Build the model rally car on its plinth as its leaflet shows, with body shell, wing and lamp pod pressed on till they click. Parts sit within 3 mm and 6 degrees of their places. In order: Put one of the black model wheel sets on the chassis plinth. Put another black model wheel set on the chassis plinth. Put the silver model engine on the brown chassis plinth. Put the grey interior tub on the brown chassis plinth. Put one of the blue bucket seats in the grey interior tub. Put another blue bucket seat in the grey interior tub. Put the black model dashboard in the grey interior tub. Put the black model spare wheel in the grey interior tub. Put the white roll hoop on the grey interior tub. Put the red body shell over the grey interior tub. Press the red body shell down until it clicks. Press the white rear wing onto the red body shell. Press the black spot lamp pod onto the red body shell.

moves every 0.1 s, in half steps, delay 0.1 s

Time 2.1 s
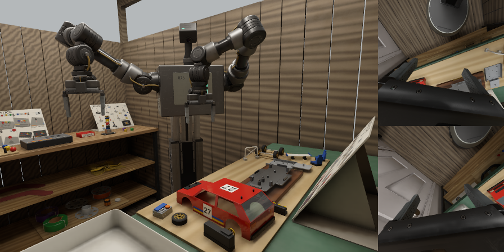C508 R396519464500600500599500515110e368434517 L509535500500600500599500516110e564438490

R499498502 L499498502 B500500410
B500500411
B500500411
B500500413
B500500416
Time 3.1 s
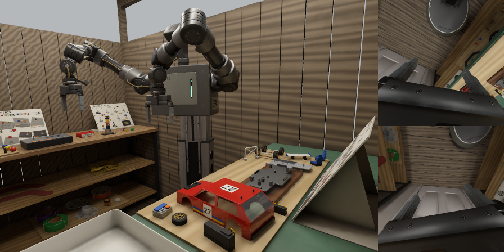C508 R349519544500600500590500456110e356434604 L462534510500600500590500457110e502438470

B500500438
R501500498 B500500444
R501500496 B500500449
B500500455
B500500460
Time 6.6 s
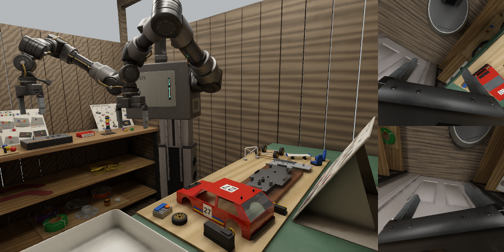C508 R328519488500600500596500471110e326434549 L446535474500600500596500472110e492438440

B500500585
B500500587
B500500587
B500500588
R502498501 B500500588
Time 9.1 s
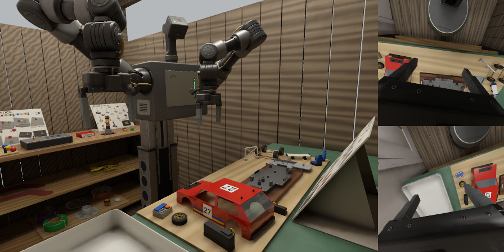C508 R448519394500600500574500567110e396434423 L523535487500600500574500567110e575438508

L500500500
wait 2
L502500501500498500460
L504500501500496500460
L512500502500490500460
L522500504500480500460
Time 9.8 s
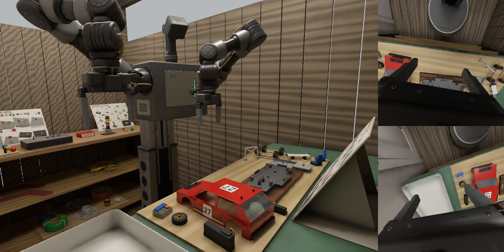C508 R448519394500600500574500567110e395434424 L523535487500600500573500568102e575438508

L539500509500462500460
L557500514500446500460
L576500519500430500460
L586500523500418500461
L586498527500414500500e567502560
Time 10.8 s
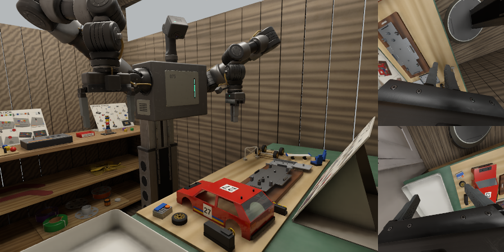C508 R448519394500600500574500567110e395434424 L556535498500600500465500594017e603441534

L575500544500412500500e547506578
L572500547500414500500
L568498550500414500500
L571500554501412498500
L570504557501410498500
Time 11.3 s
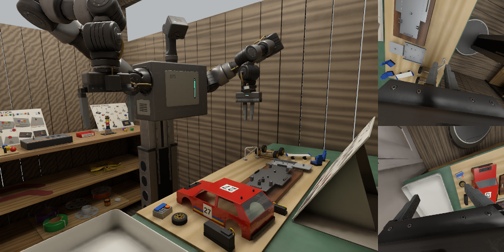C508 R448519394500600500574500567110e395434424 L573535508499600500414500551017e612443550

L568512561500410500500e529518591
L563528563500412500500
L559544564500416500500
L556568565501416498500
L554582564501418498500
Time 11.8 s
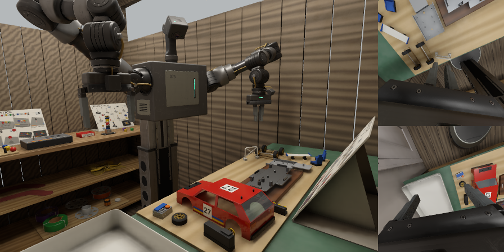C508 R448519394500600500574500567110e395434424 L589540523499600500403499477017e620450572

L548594559501428498500e524574559
L538594551500442500500e516568547
L523590535500462500500
L512584520500478500500
L506574507501490498500
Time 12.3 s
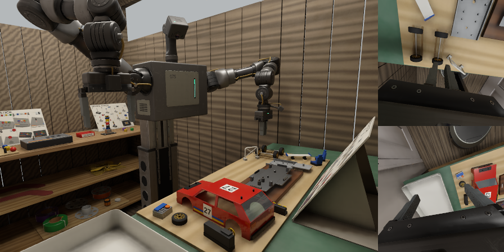C508 R448518394500600500574500567110e395434424 L600564537499600500431500428017e626470585

L502562501
L500542500
L500522500
L500508500498500499500
hold
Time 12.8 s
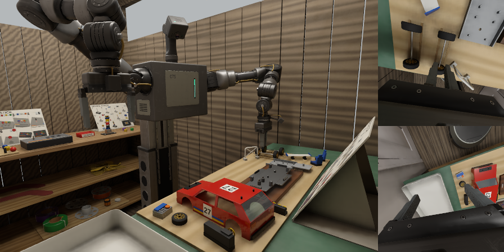C508 R448519394500600500574500567110e395434424 L601575537500600501433501426017e627477583

hold
hold
hold
L499502502
L501506503
L501522503
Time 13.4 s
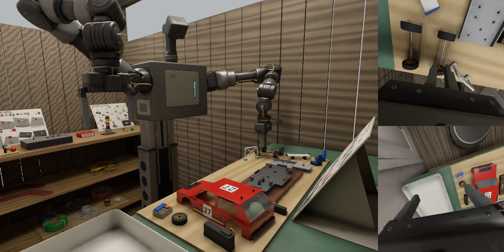C508 R448519394500600500574500567110e395434424 L600576538500600500433500426017e627477583

L500538500
L500548500e503546499
L500546500e502544501
L499532502e502530501
L500516500e503508499
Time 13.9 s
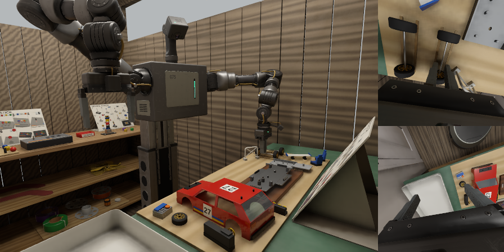C508 R448518394500600500574500567110e395434424 L601585538500600500433500426017e628485582

hold
hold
hold
L499500502500500500483
hold
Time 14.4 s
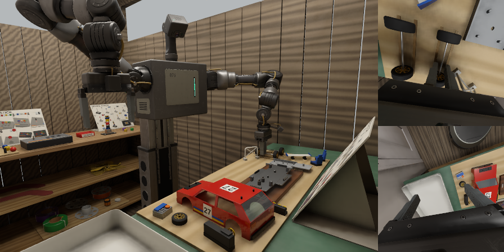C508 R448519394500600500574500567110e395433423 L601586538500600500433500426017e628486582

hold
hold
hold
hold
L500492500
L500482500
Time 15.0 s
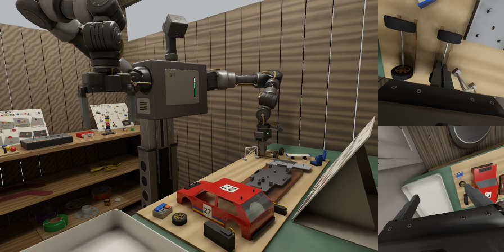C508 R448519394500600500574500567110e395433423 L600586538500600500433500426002e628486582

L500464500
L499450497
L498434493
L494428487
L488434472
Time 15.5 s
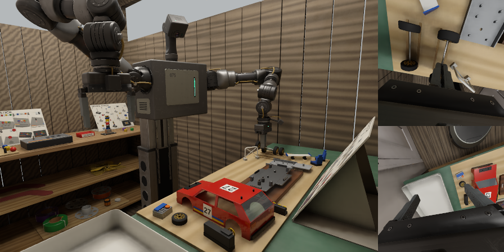C508 R448519394500600500574500567110e395433423 L600575537500600500433500426004e627480584

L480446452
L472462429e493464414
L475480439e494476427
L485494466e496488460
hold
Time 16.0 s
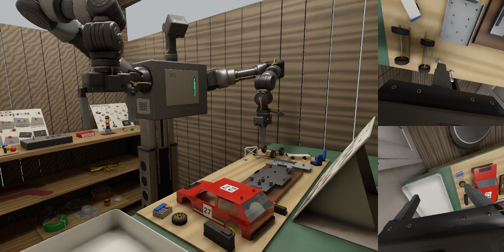C508 R448519394500600500574500567110e395433423 L595565524500600500433500426000e626471570

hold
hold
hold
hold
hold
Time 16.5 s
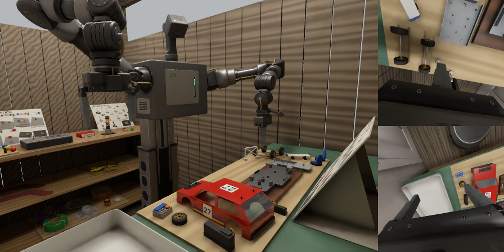C508 R448519394500600500574500567110e395433423 L595565525500600500433500426000e626471570

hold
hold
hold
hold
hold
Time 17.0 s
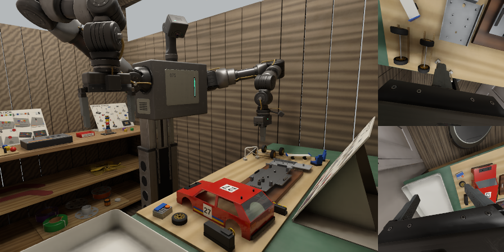C508 R448519394500600500574500567110e395433423 L595565525500600500433500426000e626471570

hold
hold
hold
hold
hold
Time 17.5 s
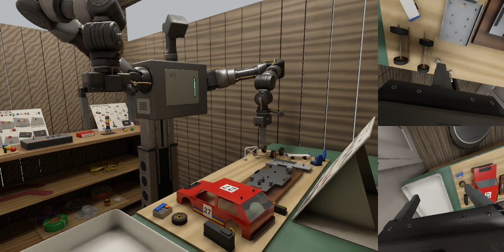C508 R448519394500600500574500567110e395433423 L595565525500600500433500426000e626471570

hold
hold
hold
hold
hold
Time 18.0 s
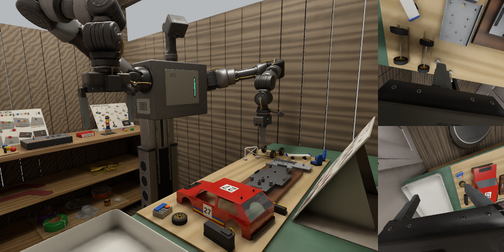C508 R448519394500600500574500567110e395433423 L595565525500600500433500426000e626471570

hold
L500500504500500500517
L502502516
L507514542
L511526566
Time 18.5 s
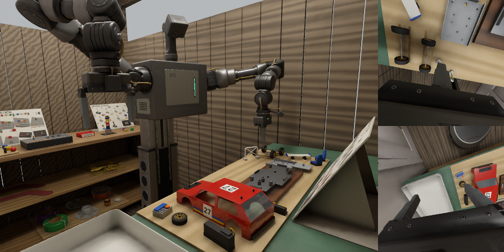C508 R448519394500600500574500567110e395433423 L595565526500600500433500426004e626471571

L510540573
L509546564500498500500
L505538536
L503524514
L500510500
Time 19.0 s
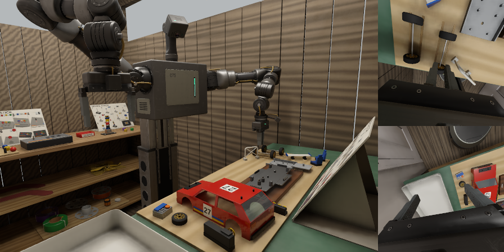C508 R448518395500600500574500567110e395433423 L598574540500600500433500425017e627479585

hold
hold
L499500502
hold
hold
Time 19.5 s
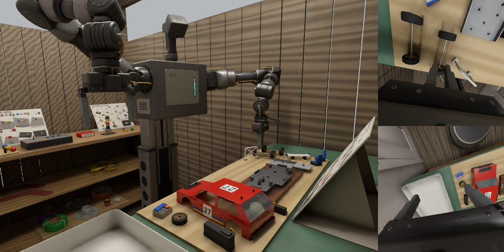C508 R448519394500600500574500567110e395433423 L598575540500600500433500425017e627480585

hold
hold
hold
L502502501
L502508501
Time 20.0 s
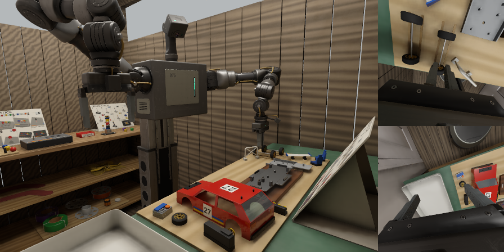C508 R448519394500600500574500567110e395433423 L598575540500600500433500425017e627480585

L500524500500502500500
L500538500
L500546500
L500546500e503526493
L502532501e502514494
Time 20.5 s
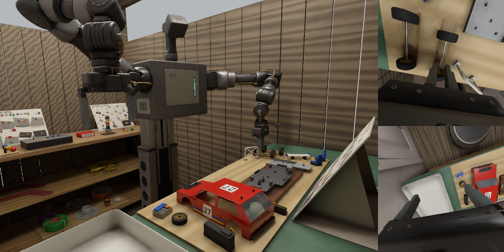C508 R448519394500600500574500567110e395433423 L598584540500600500433500426017e628485584

L500516500
L500504500
hold
hold
L500500500500500500483
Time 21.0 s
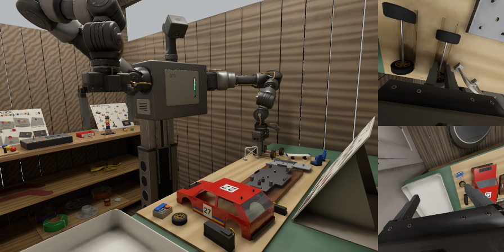C508 R448519394500600500574500567110e395433423 L598586540500600500433500426017e628486583

hold
hold
hold
hold
hold
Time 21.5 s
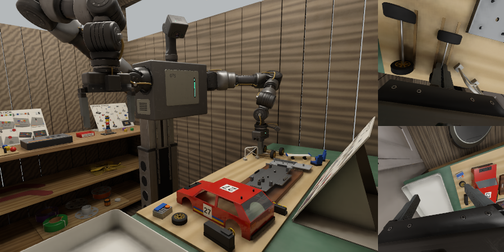C508 R448519394500600500574500567110e395433423 L598586540500600500433500426003e628486583

L500492500
L500482500
L500466500
L498450499
L497434492
L493428480
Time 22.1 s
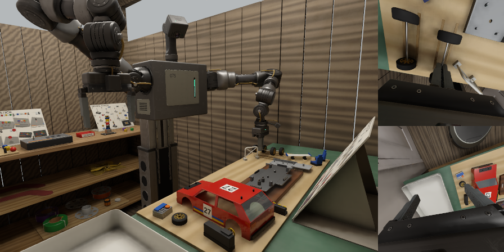C508 R448519394500600500574500567110e395433423 L598580540500600500433500426003e627483584

L487434463
L479448444
L469464419e492462400
L462476399e486470381
L455488379e478480365
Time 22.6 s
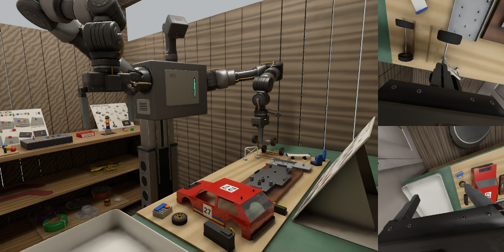C508 R448519394500600500574500567110e395433423 L594566530500600500433500426003e627472573

L450496369e466492360
L447498361e455498358
L446498359e445500365
L445498356e436500372
L445500356e426504377
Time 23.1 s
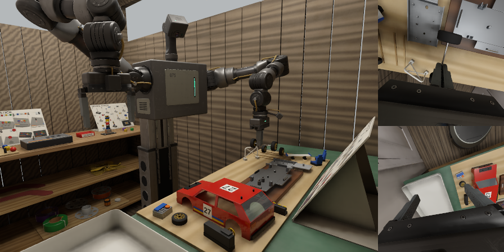C508 R448519394500600500574500567110e395433423 L581564494500600501433501426003e614470532

L445500356e420508385
L446500359e413504393
L451500367
L455500379
L462502395
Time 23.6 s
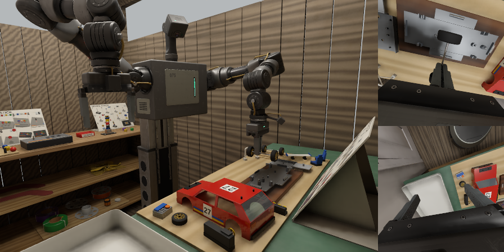C508 R448519394500600500574500567110e395433423 L569565463500600501433501426003e597471510

L467508410
L476520429
L484532447
L493536467
L498534484
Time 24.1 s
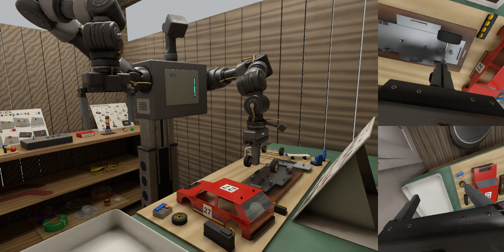C508 R448519394500600500574500567110e395433423 L560568442500600501433500426003e578476496

L500526494
L501520498
L502510501
hold
hold
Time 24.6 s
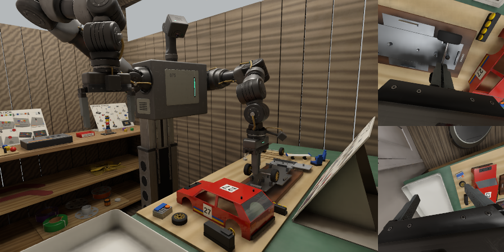C508 R448519394500600500574500567110e395433423 L560574439500600500433500426003e575481494

L500500500
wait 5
L501500503500498500500
L503502503
hold
L502504501
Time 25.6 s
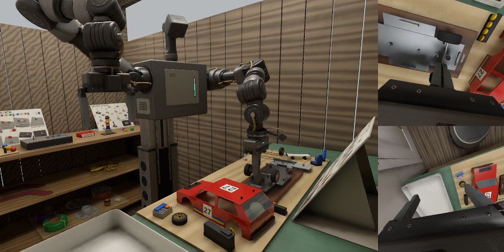C508 R448519394500600500574500567110e395433423 L560575440500600500433500425003e575481494

L500506500
L499508502
L499508502498500499500
L502510501
L500510500
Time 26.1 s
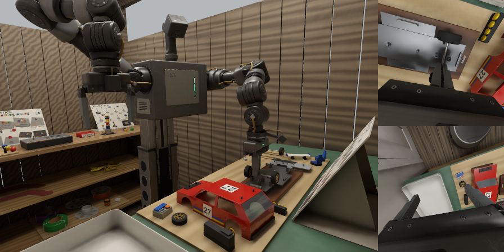C508 R448519394500600500574500567110e395433423 L560577440500600500433500425003e575483494

L500510500
L500510500
L500510500
L500510500
L500510500
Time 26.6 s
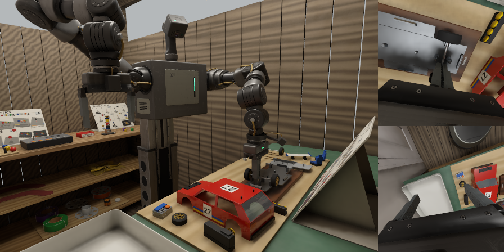C508 R448519394500600500574500567110e395433423 L560579440500600500433500425003e575484494

L502512501
L500512500
L500510500
L500508500
L500508500
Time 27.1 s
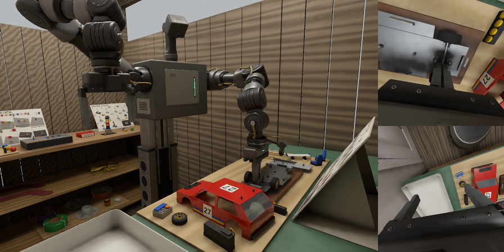C508 R448519394500600500574500567110e395433423 L560582440500600500433500425003e574486494

hold
hold
hold
L500500500
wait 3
L500500500500500500511
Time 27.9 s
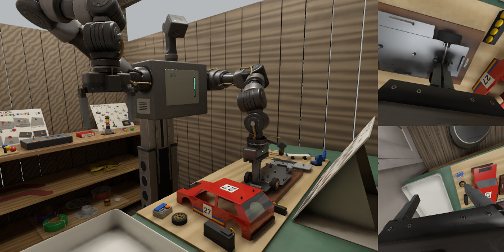C508 R448519394500600500574500567110e395433423 L560582440500600500433500425003e574486494

hold
hold
hold
hold
L502496501
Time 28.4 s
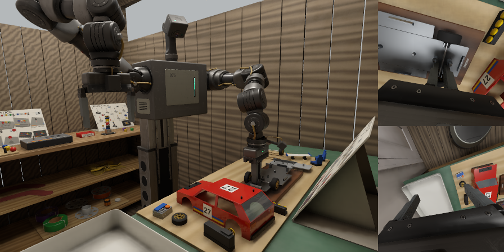C508 R448519394500600500574500567110e395433423 L560582440500600500433500425014e574487494

L501490503
L501466503
L500442504
L506438513
L512454528499500502503
